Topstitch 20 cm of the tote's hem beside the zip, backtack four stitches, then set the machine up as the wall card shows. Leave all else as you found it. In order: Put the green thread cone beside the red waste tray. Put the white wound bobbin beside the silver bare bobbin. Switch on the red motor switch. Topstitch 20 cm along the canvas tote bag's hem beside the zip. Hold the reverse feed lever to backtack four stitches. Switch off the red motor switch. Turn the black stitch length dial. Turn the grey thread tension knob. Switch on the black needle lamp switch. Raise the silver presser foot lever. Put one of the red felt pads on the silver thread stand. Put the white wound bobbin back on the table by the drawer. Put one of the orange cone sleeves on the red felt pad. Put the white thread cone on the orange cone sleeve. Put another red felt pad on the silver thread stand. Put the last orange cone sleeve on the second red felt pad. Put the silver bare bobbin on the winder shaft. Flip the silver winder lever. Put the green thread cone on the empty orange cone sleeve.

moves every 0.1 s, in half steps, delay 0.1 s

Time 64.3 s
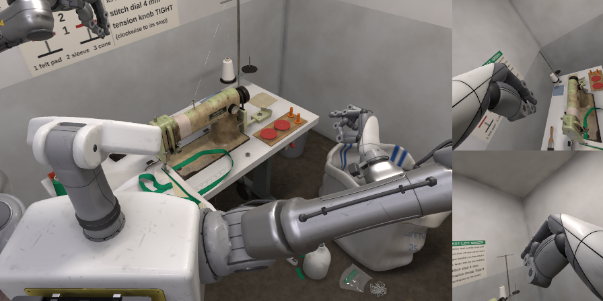C541 R567635434444521580544426550000t523548587i519552635m507547580r489544571e578582325 L418584464508595531475532409000t518455634i526444635m507446635r489455565e329591414

L480510513499500498500 B502462527
B504457531
B506453534
B507449537
B507445540
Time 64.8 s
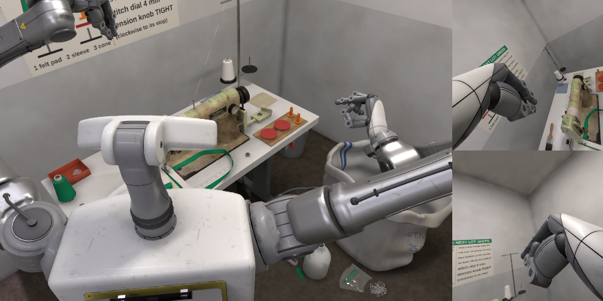C541 R574635450436522573538426555000t523548587i519552635m507547580r489544571e599583341 L422585463505595531486532406000t518455634i526444635m507446635r489455565e339594402

B506442542
B506439544
B507436546
B507434547
B506432549
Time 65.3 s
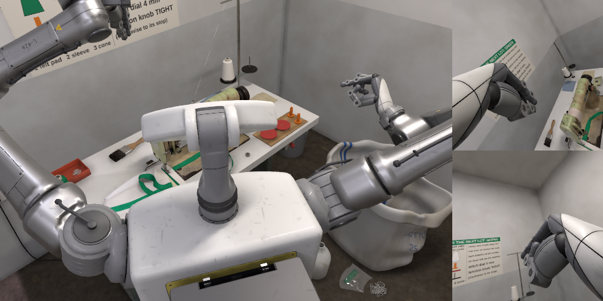C541 R583635471426522563529425560000t523548587i519552635m507547580r489544571e626584371 L431585462501595532499532405000t518455634i526444635m507446635r489455565e361593391

B507432548
B507433548
B507434548
B508435547
B508435546
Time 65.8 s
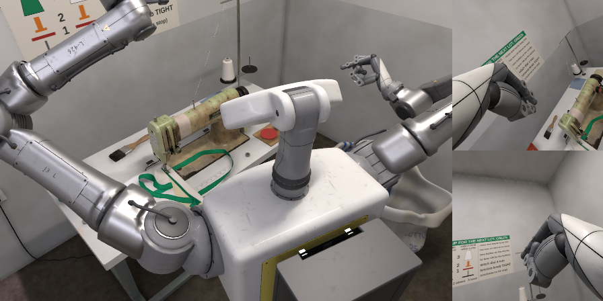C541 R591635501414522547517425564000t523548587i519552635m507547580r489544571e651584408 L444585461494595531519532407000t518455634i526444635m507446635r489455565e387593379

B507437544
B506440542
B506444540
B506448538
B505452535
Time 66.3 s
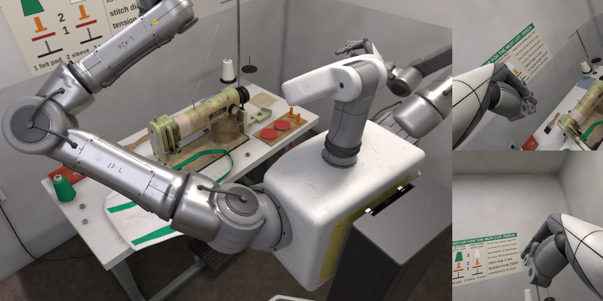C541 R593635527408521533506425566000t523548587i519552635m507547580r489544571e667584446 L454585465489595530533532411000t518455634i526444635m507446635r489455565e411593374

B504456531
B503461528
B503467524
B502472520
B502478516
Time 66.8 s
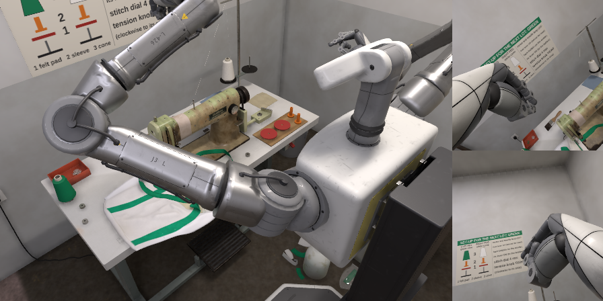C541 R591636545405521523499426567000t523548587i519552635m507547580r489544571e674584473 L460585468486595528543532415000t518455634i526444635m507446635r489455565e428593372

B501484512
B501490507
hold
hold
hold
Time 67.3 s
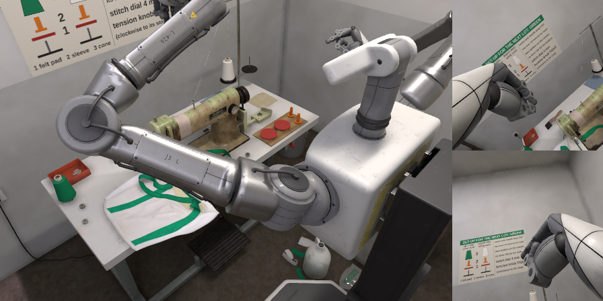C541 R590636550404522520497426567000t523548587i519552635m507547580r489544571e676584482 L462585469485595528545532417000t518455634i526444635m507446635r489455565e434593372

hold
L502498499
hold
hold
hold
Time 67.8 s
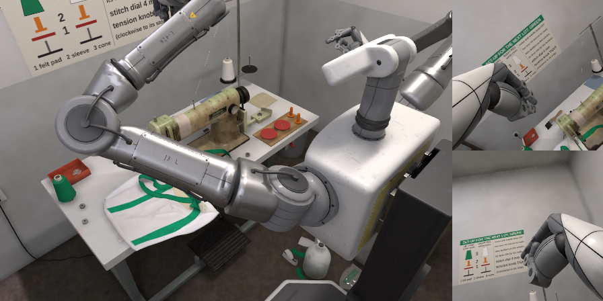C541 R590636550404522520497426567000t523548587i519552635m507547580r489544571e676584482 L462585468485595528545532417000t518455634i526444635m507446635r489455565e434592372

hold
R499498496 L499500496
R501506498e501510502 L501506496e499508504
R501514498e499518502 L501514496e499516502
R501520496e499526502 L501522498e499524502
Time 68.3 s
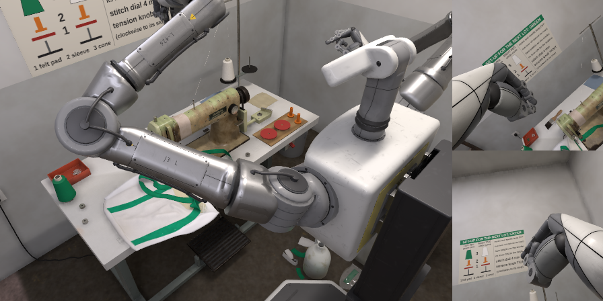C541 R590637550404522520497426567000t523548587i519552635m507547580r489544571e676585482 L462586468485595528545532417000t518455634i526444635m507446635r489455565e434593372

R499526496e500532500 L499528496e499532502
R499534496e499540502 L499536496e499540502
R499542496e501546504 L499542496e499544502
R501548498e502550509 L499548496e498546501
R501548498e502550509 L499550496e498548499
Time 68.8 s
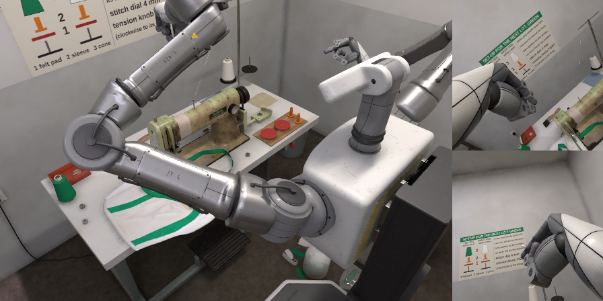C541 R590647549404522520497426567000t523548587i519552635m507547580r489544571e676594482 L462596468485595528545532417000t518455634i526444635m507446635r489455565e434602372

R499544496e500548506 L501546496e498546501
R499538496e499542502 L501538496e501540502
R499538496e499544502 L499538496e501542502
R501540496e499546502 L499540496e499544502
R501540498e501546502 L501542496e499544502
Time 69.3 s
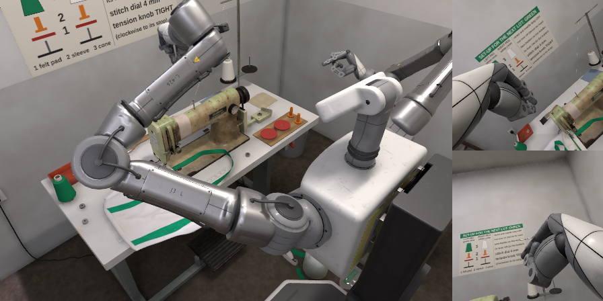C541 R590658549404522520497426567000t523548587i519552635m507547580r489544571e676606483 L462607468485595528545532417000t518455634i526444635m507446635r489455565e434614372

R501538498e499542502 L501538496e499542502
R499540496e499544502 L499540496e499544502
R499540496e501546502 L499542496e499546502
R499538498e501544502 L499542496e499544502
R501536498e499542502 L501538496e501540502
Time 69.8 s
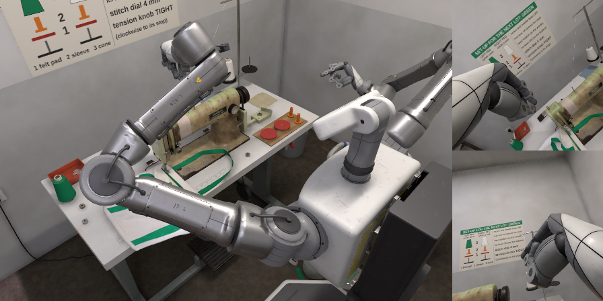C541 R590671549404521520497426567000t523548587i519552635m507547580r489544571e676617483 L462620468485595528545532417000t518455634i526444635m507446635r489455565e434626372

R501540496e499544502 L501540496e499542502
R499540496e499544502 L501540496e499542502
R499538498e499544502 L499538498e501542502
R501538498e500544500 L499540498e499544502
R501542496e501546502 L499542496e499546502
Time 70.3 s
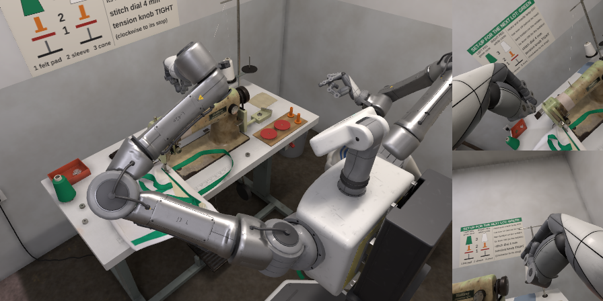C541 R590682550404522520497426567000t523548587i519552635m507547580r489544571e676629483 L462631468485595528545532417000t518455634i526444635m507446635r489455565e434637372

R499540496e501544502 L499540496e499544502
R499538498e501544502 L501540496e499542502
R501538498e499542502 L501540496e499542502
R501540496e499544502 L499540496e499542502
R499538496e499544502 L499540498e499542502
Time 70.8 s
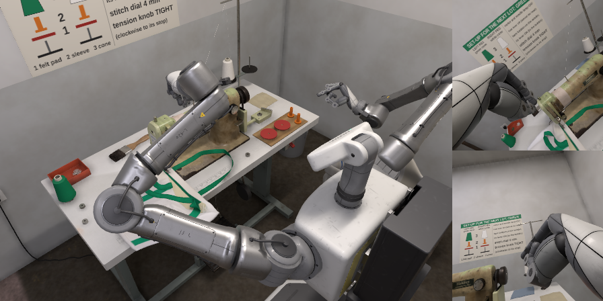C541 R590693550404522520497426567000t523548587i519552635m507547580r489544571e676640483 L462643468485595528545532417000t518455634i526444635m507446635r489455565e434648372

R499536498e499542502 L499538498e501542502
R501540498e499544502 L501540496e499544502
R501540498e501546502 L501540496e499544502
R501540496e501544502 L501540496e499542502
R501538496e499542502 L499538496e499540502
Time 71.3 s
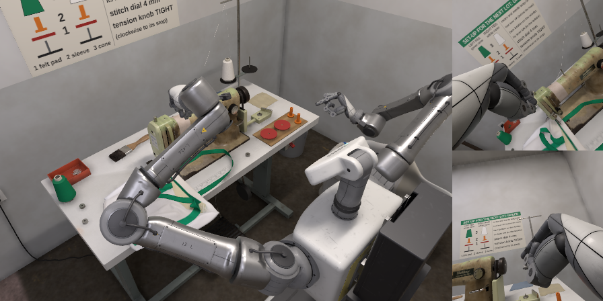C541 R590705550404521520497426567000t523548587i519552635m507547580r489544571e676652483 L462654468485595528545532417000t518455634i526444635m507446635r489455565e434660372

R499538498e499542502 L499538498e499542502
R499532498e500540500 L499534498e501540502
R501528498e499536496 L501530496e503536503
R501520496e499528496 L501522496e503528503
R501512496e501518498 L499514498e501518502
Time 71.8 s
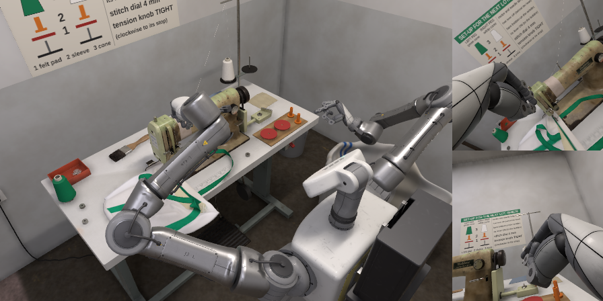C541 R590714549404522520497426567000t523548587i519552635m507547580r489544571e676662482 L462663468485595528545532417000t518455634i526444635m507446635r489455565e434670372

R499504498 Le499510502
hold
R501500498 L501500496
hold
hold
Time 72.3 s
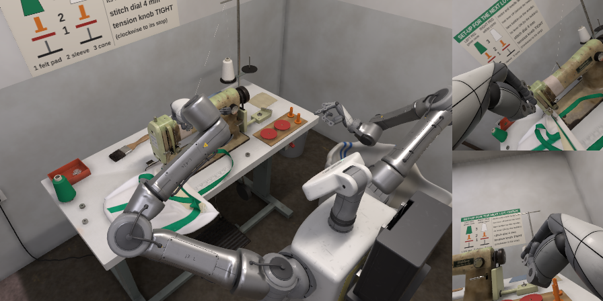C541 R590716549404522520497426567000t523548587i519552635m507547580r489544571e676664482 L462665468485595528545532417000t518455634i526444635m507446635r489455565e434673372

hold
R499502498 L499502498
R499508496e499510504 L499510498e499510502
R501516496e499518502 L499518496e499520502
R501522498e500528500 L499524496e499528502
R501528498e500534500 L501530498e499534502
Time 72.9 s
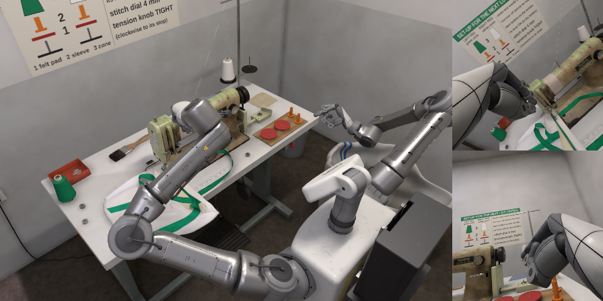C541 R590719549404522520497426567000t523548587i519552635m507547580r489544571e676666482 L461668468485595528545532417000t518455634i526444635m507446635r489455565e434675372

R499536498e499542502 L501538498e499540502
R499544498e501548504 L501544496e499544502
R501550498e502552509 L499550496e498548499
R501548498e500548506 L499548498e498546499
R499544498e501546504 L499544498e499546502
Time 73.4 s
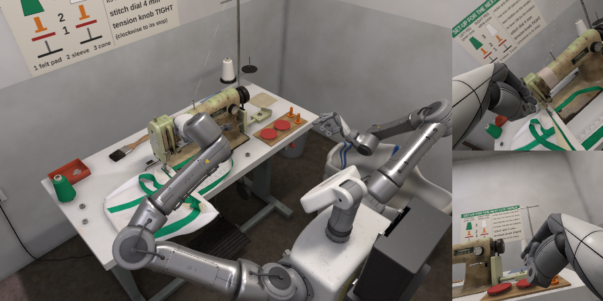C541 R590731549404522520497426567000t523548587i519552635m507547580r489544571e676677483 L462680468485595528545532417000t518455634i526444635m507446635r489455565e434686372

R499542498e501546504 L501544496e499546502
R501540496e501544502 L501542496e499544502
R501538496e500542500 L501538496e499540502
R499538498e499542502 L501538498e499542502
R499538498e499542502 L499538498e499542502
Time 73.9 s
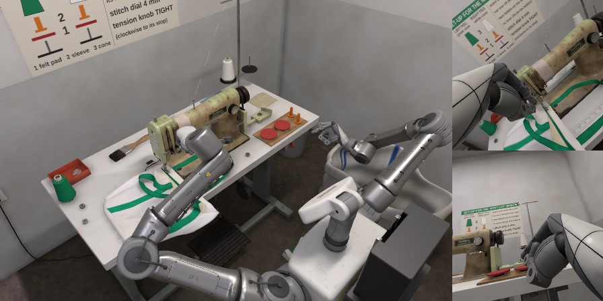C541 R590742549404522520497426567000t523548587i519552635m507547580r489544571e676689483 L462692468485595528545532417000t518455634i526444635m507446635r489455565e434697372

R501540498e501544502 L499542498e500542500
R501538498e500542500 L501540496e500542500
R501540498e499544502 L501540496e499544502
R501538498e500544500 L499540498e499544502
R501540498e501544502 L499542498e499544502
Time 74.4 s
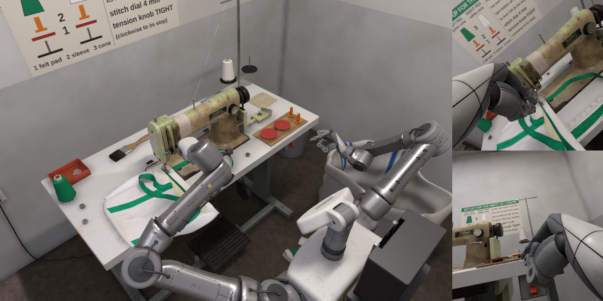C541 R590754549404522520497426567000t523548587i519552635m507547580r489544571e676701483 L462703468485595528545532417000t518455634i526444635m507446635r489455565e434709372

R499538498e499542502 L501540496e499542502
R499538498e499542502 L501538498e499540502
R501536498e500542500 L501536498e501540502
R501538498e500544500 L501540498e499542502
R501540498e499544502 L499542496e500544500
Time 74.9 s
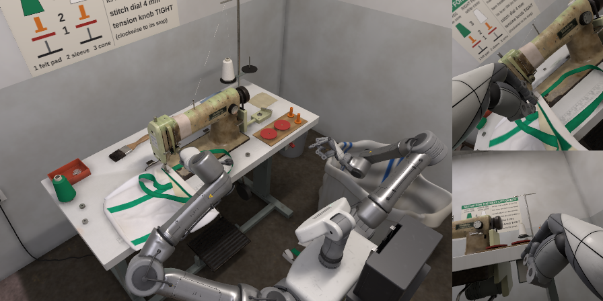C541 R590765549404522520497426567000t523548587i519552635m507547580r489544571e676712483 L462714468485595528545532417000t518455634i526444635m507446635r489455565e434720372

R499542498e501544502 L499542496e500544500
R499540498e501544502 L499542498e499544502
R501540498e499542502 L501540498e499542502
R501538498e499542502 L501538498e499542502
R501536498e500542500 L501536498e499540502
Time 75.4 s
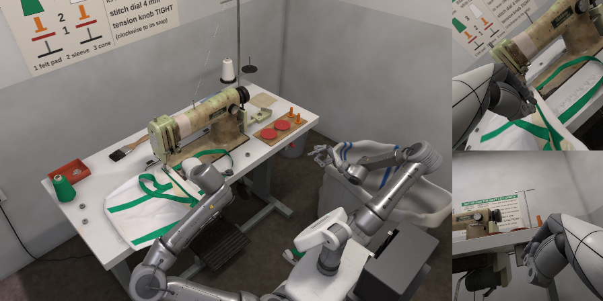C541 R590777549404522520497426567000t523548587i519552635m507547580r489544571e676723483 L462726468485595528545532417000t518455634i526444635m507446635r489455565e434731372

R501536498e500542500 L499538498e499540502
R501540498e499542502 L499542496e500542500
R499540498e499544502 L501542498e500544500
R499540498e499544502 L501540498e499544502
R501538498e500542500 L501538498e499542502
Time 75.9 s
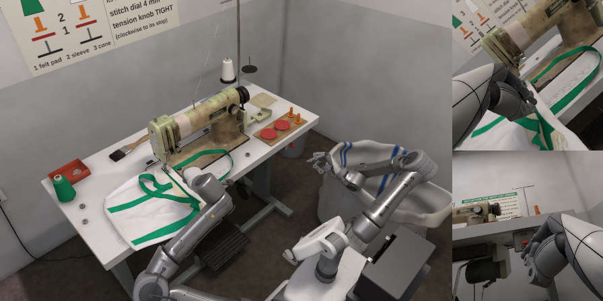C541 R590787549404522520497426567000t523548587i519552635m507547580r489544571e676734483 L462736468485595528545532417000t518455634i526444635m507446635r489455565e434743372

R501534498e501540498 L499534498e501540502
R501526498e500534494 L499526498e503534503
R501516498e499524496 L501518498e501524502
R501508498e500514500 L501510498e499514502
hold
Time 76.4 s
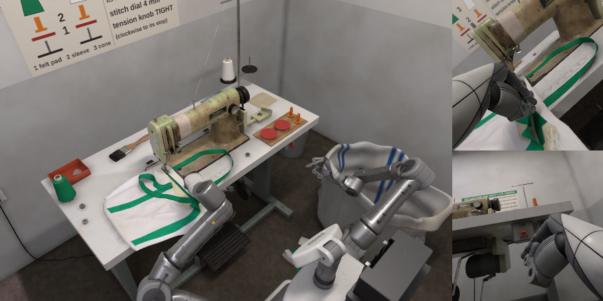C541 R590795549404521520497426567000t523548587i519552635m507547580r489544571e676744482 L462745468485595528545532417000t518455634i526444635m507446635r489455565e434752372

hold
hold
hold
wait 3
R478482525500498500500
R458464552
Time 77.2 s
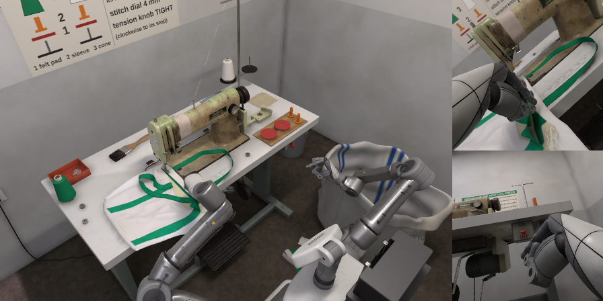C541 R590796549404522520497426567000t523548587i519552635m507547580r489544571e676744482 L462745468485595528545532417000t518455634i526444635m507446635r489455565e434752372

R450456563502498501500
R451456561502498501500
R455462554
R465470542
R481472522
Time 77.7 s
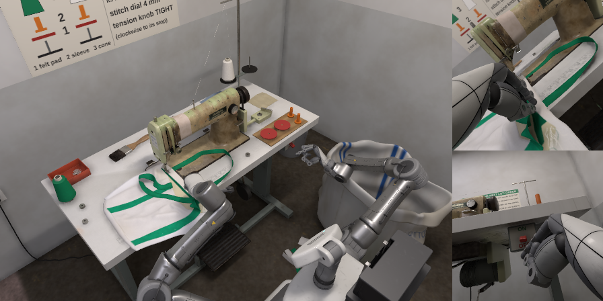C541 R579787563404521517495425566000t523548587i519552635m507547580r489544571e676752490 L462745468485595528545532417000t518455634i526444635m507446635r489455565e434752372

R494470505
R499470498
R499472498
R500470500i500502501
R499470498i499506502 L499500496
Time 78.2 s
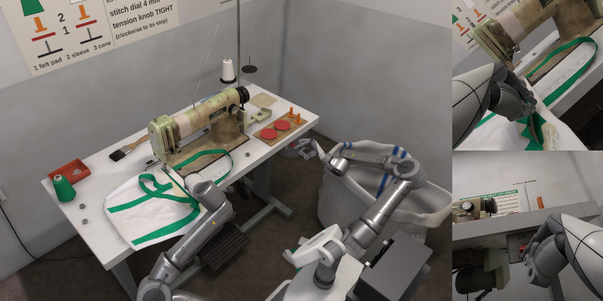C541 R576779568404521518496425566000t523548586i519547633m507547580r489544571e676751489 L462745468485595528545532417000t518455634i526444635m507446635r489455565e434752372

R498482499
hold
R501498498
Ri500502501 L501498498
hold
Ri500501500
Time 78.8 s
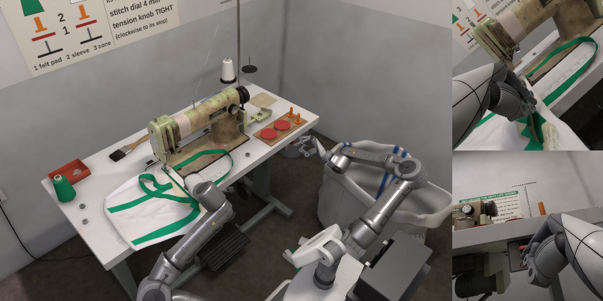C541 R575776568404521518496425566000t523548587i519550634m507547580r489544571e676750488 L462745468485595528545532417000t518455634i526444635m507446635r489455565e434753372

R498496499
Ri499500500
R498496499i499503501
R498496499
Ri499503501
Ri500502501
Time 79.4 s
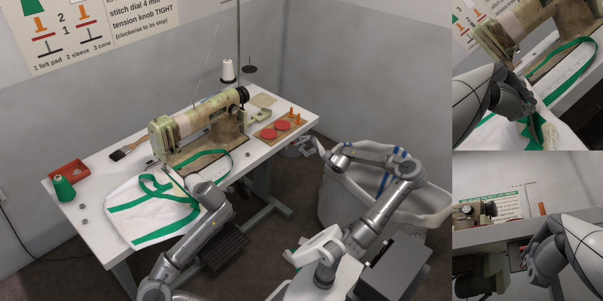C541 R575775568404521518496425566000t523548587i519550634m507547580r489544571e676750488 L462745468485595528545532417000t518455634i526444635m507446635r489455565e434753372

R502510494
R501532490
R480556475502496492500
R446570455502490480500
R425576445502488471500
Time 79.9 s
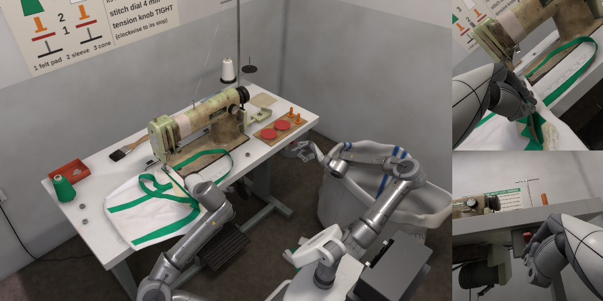C541 R572785564405525516491425565000t523548586i519552635m507547580r489544571e676752490 L462745468485595528545532417000t518455634i526444635m507446635r489455565e434753372

R416578444503486470500
R414582454503486470500
R412586466503486468500
R411588482503486470500
R412590501502488471500
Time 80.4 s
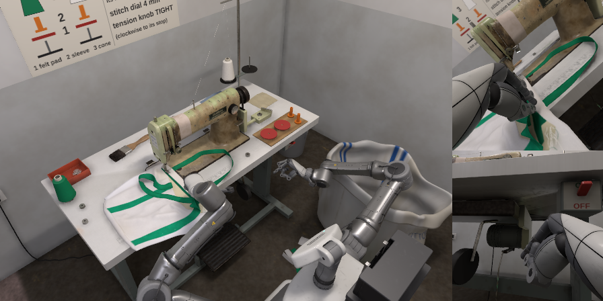C541 R549809552414550506463430561000t523548586i519552635m507547580r489544571e674767502 L462745468485595528545532417000t518455634i526444635m507446635r489455565e434752372

R413592514504490472500
R412592522504490472500
R413592527503490474500
R412590529503490474500
R412590522503492474500
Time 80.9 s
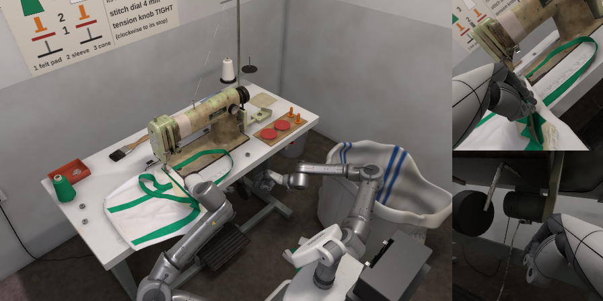C541 R528833556426567498443439555000t523548586i519552635m507547580r489544571e657788521 L462745468485595528545532417000t518455634i526444635m507446635r489455565e434752372

R411588513503494474500
R409590505504496480500 L500498506500502500500
R407590496503498488500 L501498519498506501500
R408592486502500492500 L501504525497508503500
R409588477502500494500 L501514517
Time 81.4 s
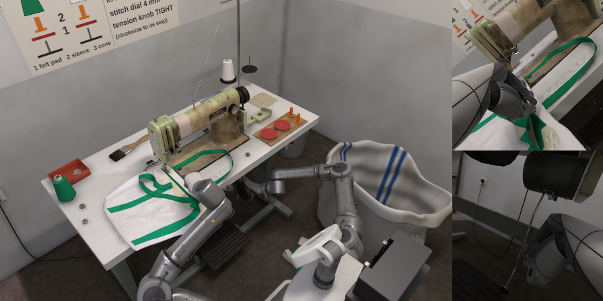C541 R502862558440580495429450549000t523548586i519552635m507547580r489544571e627794533 L462745471485595527543531415000t518455634i526444635m507446635r489455565e434752374

R407586475501500496500 L501520504500502500500
R405588474501500496500 L502522501
R405590474501500496500 L501518498
R406588472501500496500 L501514498
R411586476503502497500 L501510498
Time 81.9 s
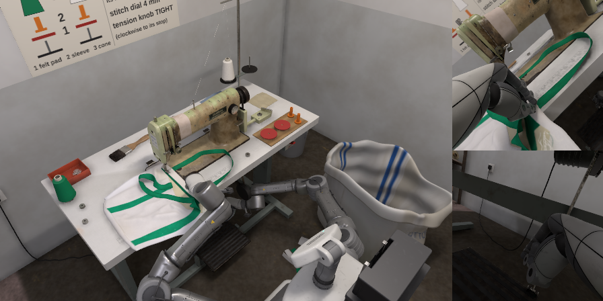C541 R476886551444583493425453547000t523548586i519552635m507547580r489544571e602816533 L462750473485595527541531414000t518455634i526444635m507446635r489455565e434755375

R417588478503502497500 L501508498m500504499
R437584486 L501506498t500494498i499503499m499505498r500500499
R465574498 Lt500495498r500500498
R488558505 L500506500t500495498r500499497
R497536503 Lt500495498
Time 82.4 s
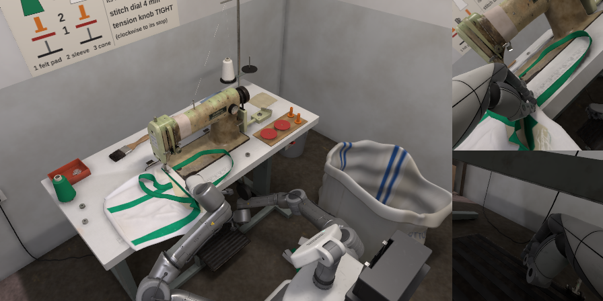C541 R460909547446584494424454547000t523548586i519552635m507547580r489544571e577830523 L462751472485595527541531414000t518454634i526444636m506447635r489455564e433756375

R501518502 Lt500495499
Lt500495499
R502506501501500498500 Lt500496499
Ri499500500 Lt500496498
Lt500496498
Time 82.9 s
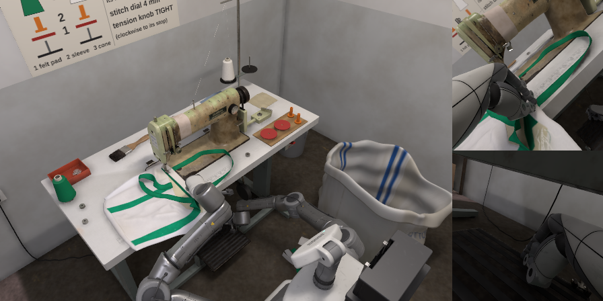C541 R460911547445584494425454547000t523548586i519552635m507547580r489544571e575833521 L462751472485595527541531414000t518453634i526444636m506447635r489454562e433756375

Lt500496499
R503516503 Lt500496499
R503534503 Lt500496499
R504552501 Lt500496499
R504562501 L497504503t500496499
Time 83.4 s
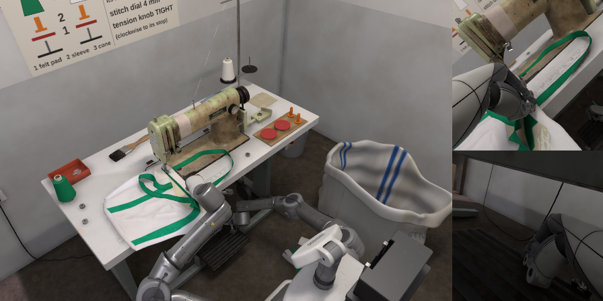C541 R460914547445583494425453546000t523548586i519551634m507547580r489544571e573834520 L462751472485595527541531414000t518453633i526444636m506447635r489454562e433756375

R504556499 L494504507t500496499
R506544500 L491506510t500496498
L490506512t500496498
L490504514t500496498
L490504512t500496499
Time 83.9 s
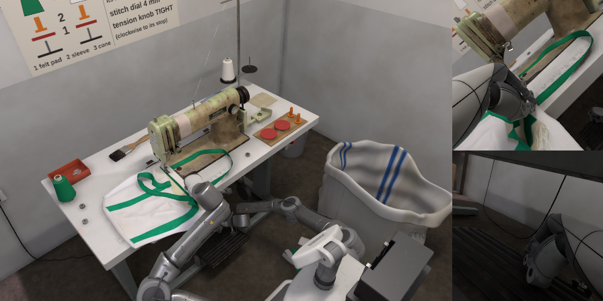C541 R459917548444583494425452546000t523548586i518553635m507547580r489544571e570837517 L460752474485595527541531414000t518453633i526443636m506447635r489454562e433757376

L490504512t500496499
Ri500498499 L490504512t500496499
L490504512t500496499
L492504512t500496499
Ri500499500 L492504512t500496499
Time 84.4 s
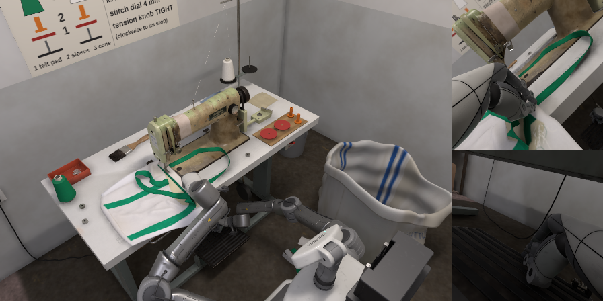C541 R459917548444583494425452546000t523548586i518554635m507547580r489544571e571837517 L458751476485595527541531414000t518453633i526443636m506447635r489454562e433757377

Ri499500500 L490504512t500496499
Ri500499500 L490504512t500496498
Ri501492497 L491504510t500496498
Ri501491497 L491504510t500496498
Ri501490497 L490504512t500496499
